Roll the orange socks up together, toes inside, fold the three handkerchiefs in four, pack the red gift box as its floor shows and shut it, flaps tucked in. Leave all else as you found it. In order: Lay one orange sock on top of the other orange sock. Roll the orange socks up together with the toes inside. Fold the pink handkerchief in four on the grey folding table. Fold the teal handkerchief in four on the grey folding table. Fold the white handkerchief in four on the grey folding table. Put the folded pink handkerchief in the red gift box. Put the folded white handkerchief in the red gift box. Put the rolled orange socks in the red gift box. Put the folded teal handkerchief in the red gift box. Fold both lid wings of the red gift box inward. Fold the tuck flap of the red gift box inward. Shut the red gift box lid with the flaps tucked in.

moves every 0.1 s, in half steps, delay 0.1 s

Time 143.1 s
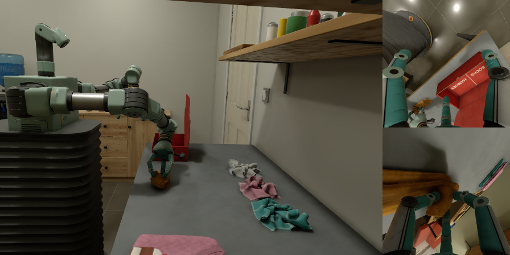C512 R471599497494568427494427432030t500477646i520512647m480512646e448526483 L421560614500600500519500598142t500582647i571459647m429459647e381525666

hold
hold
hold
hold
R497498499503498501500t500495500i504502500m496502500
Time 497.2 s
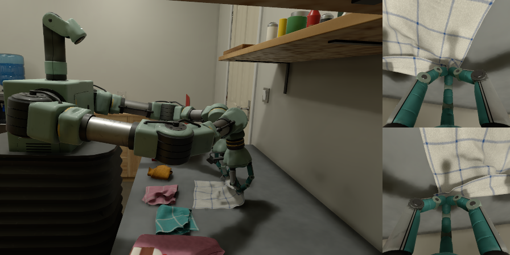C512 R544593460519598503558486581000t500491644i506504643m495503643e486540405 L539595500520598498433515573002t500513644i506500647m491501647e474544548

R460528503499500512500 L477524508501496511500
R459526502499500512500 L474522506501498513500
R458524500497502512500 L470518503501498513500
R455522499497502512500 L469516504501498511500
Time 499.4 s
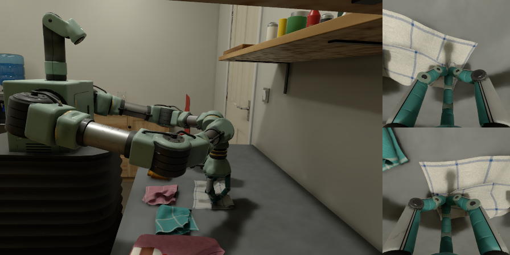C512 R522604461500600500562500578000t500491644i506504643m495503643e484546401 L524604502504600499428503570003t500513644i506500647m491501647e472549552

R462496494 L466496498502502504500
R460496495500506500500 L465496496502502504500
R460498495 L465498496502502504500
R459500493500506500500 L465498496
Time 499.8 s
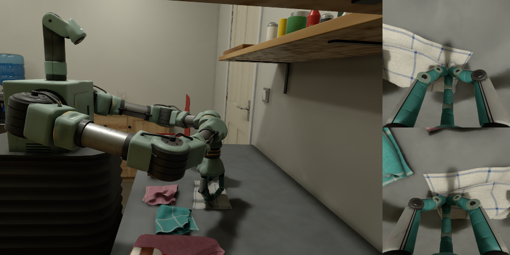C512 R517603460500600500564500577000t500491644i506504643m495503643e484547398 L519603501502600500429501571003t500513644i506500647m491501647e471549553

R462502494 L466500498499502503500
R466502494500504500500 L469502499
R471502494 L473502499501502502500
R478500495498502501500 L479500499501502502500
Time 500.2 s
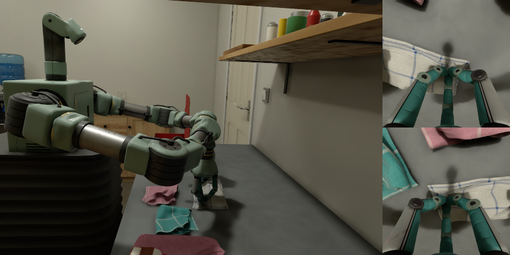C512 R512604460500600500566500575000t500491644i506504643m495503643e483549395 L515604501501600500430500571003t500513644i506500647m491501647e470550555

R485500496
L491498500
hold
hold
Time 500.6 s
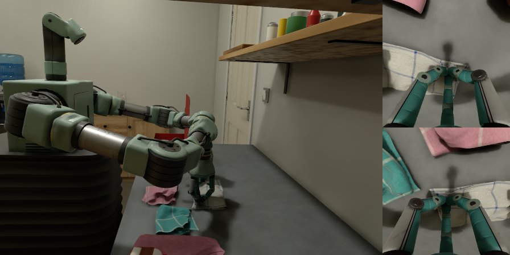C512 R509604459500600500567500575000t500491644i506504643m495503643e483550395 L512604500500600500430500572003t500513644i506500647m491501647e470550556

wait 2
R496496495t500508496i490493493m510494493 L499496503t500493496i481508487m521506487
R495496494502502499500t500497500i501500499m499500499 L499496503499500498500t500501500i495500495m507498495
R492494493t500486502i514507503m486508503 L498494505t500511502i512490499m491489499
R493494494t500483503i518511504m481512504 Lt500514503i518486500m484486500
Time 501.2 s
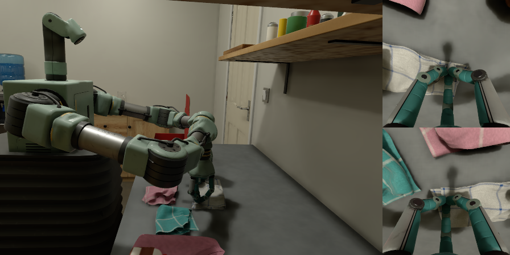C512 R509604459500600499567501575000t500492643i506503643m495502643e482550394 L512604500499600500430499572003t500513644i506500647m491501647e470550556

Rt500485502 Lt500513502i520486501m482485501
Lt500506501i512493501m489493501
Li504498501m496497501
hold
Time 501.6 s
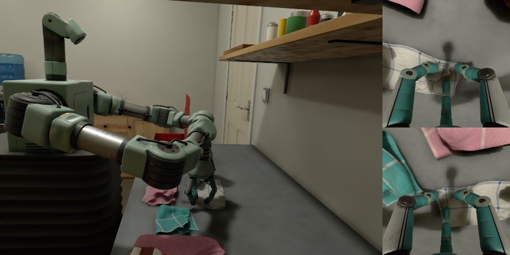C512 R508604458500600500567500574036t500474646i522513646m478513647e482550393 L512604501500600500430500572038t500527646i523487646m477487646e469550557

hold
Lm501501500
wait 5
R497488499500498500500 L496488502
R497476499500496500500 L496478502
R497462499500494500500 L493462503500502500500
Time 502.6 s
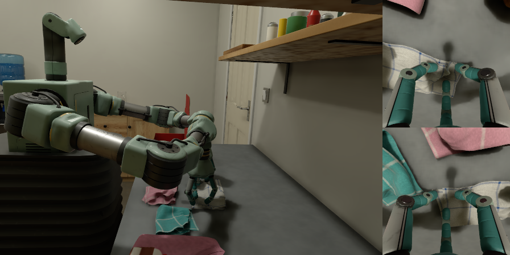C512 R508603458500600500567500574040t500472646i524514647m475514647e482550393 L512603501500600500430500572040t500528647i524486647m476486647e469550557

R498452501500490500500 L489450505500504500500
R499454503500486500500 L483440510502506499500
R502460504500480500500 L474434515500510500500
R504472505500476500500 L466434522500514500500
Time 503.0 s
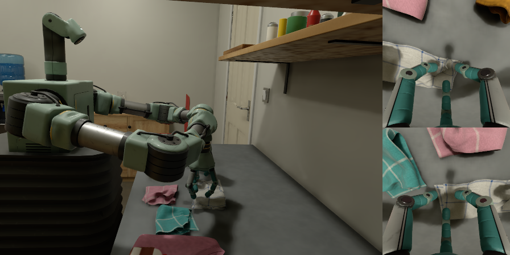C512 R509597458500600500563500578040t500472646i524514647m475514647e483546393 L510596502500600500432500573040t500528647i524486647m476486647e470546559

R509478505500474500500 L458436529500516500500
R512484507500472500500 L454440533500520500500
R515488508500470500500 L448446535500522500500
R516490510500470500500 L446450536500524500500
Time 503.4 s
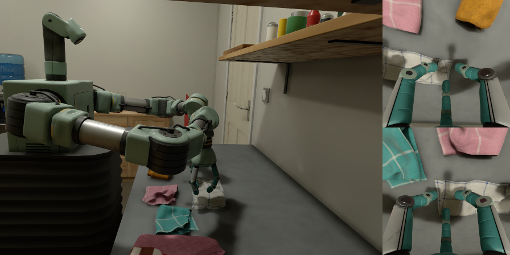C512 R510594459500600500551500586040t500472646i524514647m475514647e484542394 L505587506501600500439500579040t500528647i524486647m476486647e468540564

R516492510500470500500 L443454538501524502500
R515494508500470500500 L441456539501524502500
R515496508500470500500 L438460538501526502500
R513496509500472500500 L436462537500526500500
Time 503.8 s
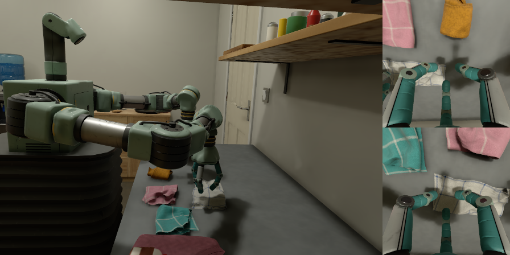C512 R513593461500600500537500593040t500472646i524514647m475514647e485539396 L496580512500600500449500586040t500528647i524486647m476486647e464535572

R513498509500472500500 L434464538500526500500
R511498508500474500500 L433468536500526500500
R511498508500474500500 L433470536500526500500
R511498508502476499500 L432472534501528502500
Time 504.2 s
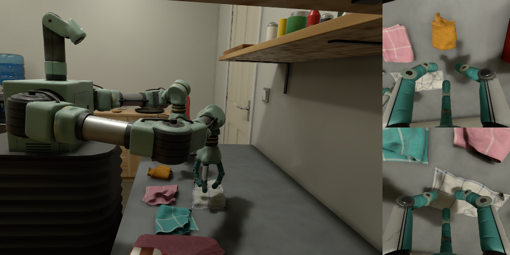C512 R515593462499600500524500597040t500472646i524514647m475514647e485538398 L488575518501600500461500592040t500528647i524486647m476486647e459531580

R511498508501476497500 L430474535501528502500
R510498506501478497500 L433478531501526502500
R508500507500480500500 L438482529500524500500
R507500506500484500500 L447488523500520500500
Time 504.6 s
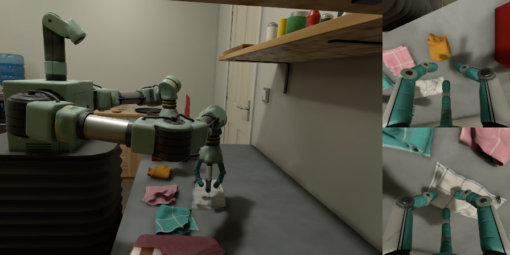C512 R517593464500600500510500600040t500472646i524514647m475514647e486537400 L476571524501600500476500597040t500528647i524486647m476486647e452529587

R504500505500488500500 L458492518500516500500
L471494509
hold
hold
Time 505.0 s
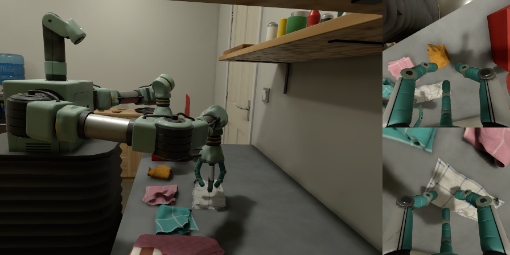C512 R518594465500600500504500600040t500472646i524514647m475514647e486536402 L470570527501600500484500599040t500528647i524486647m476486647e448528591

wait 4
R498498496 L498498496
hold
hold
Rt500486502i496498501m504498501
R496496497t500485502
Rt500485502i496497501m504498501
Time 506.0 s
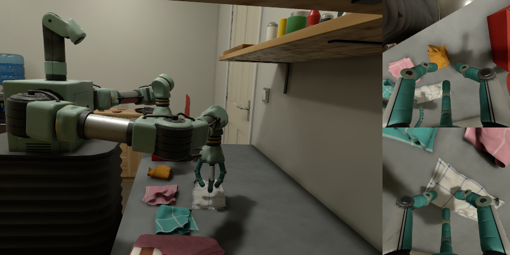C512 R518594464500600500503500600040t500471646i524514647m476514647e486536402 L470570527500600500484500599040t500528647i524486647m476486647e448528591

Rt500485501i496497501m504497501
Rt500485500i496497501m504497501
Rt500485499i495498500m505497500
Rt500485498i494497499m506497499
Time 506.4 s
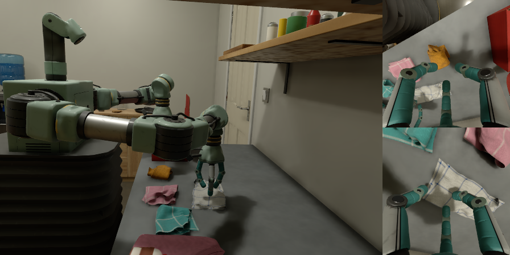C512 R518594464500600500503500600048t500448649i519510649m481511649e486536401 L470570527500600500484500599040t500528647i524486647m476486647e448528591

Rt500488499i493497499m507496499
Rt500492499i494496499m507496499
Ri495497499m506497499
hold
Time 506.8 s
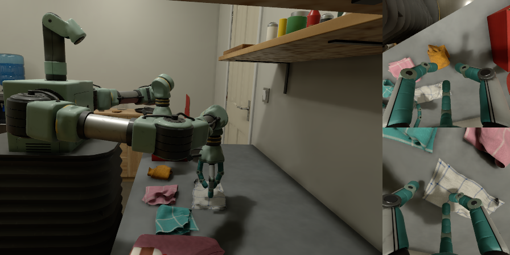C512 R518594464500600500503500600048t500433647i513508648m487507648e486536401 L470570527500600500484500599040t500528647i524486647m476486647e448528591

hold
R498502501
R497506504498500501500
R497512508496500500500
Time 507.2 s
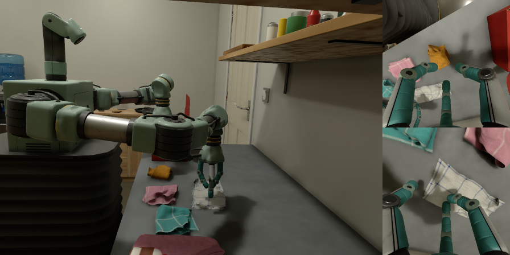C512 R518594464500600500503500600043t500431647i509505647m492505647e486536401 L470570527500600500484500599040t500528647i524486647m476486647e448528591

R499516512
R498522514493500499500
R498526514
R497528512494500501500
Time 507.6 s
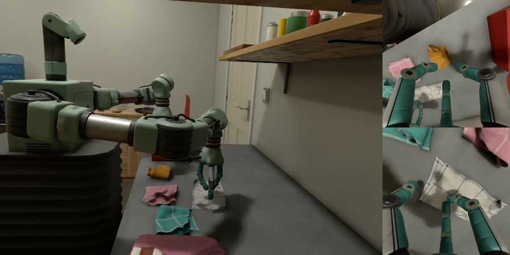C512 R518597466500600497503503600043t500431647i509505647m492505647e486537404 L470570527500600500484500599040t500528647i524486647m476486647e448528591

R498530510496500500500
R497528508496500500500
R498526505
R497522504497500499500
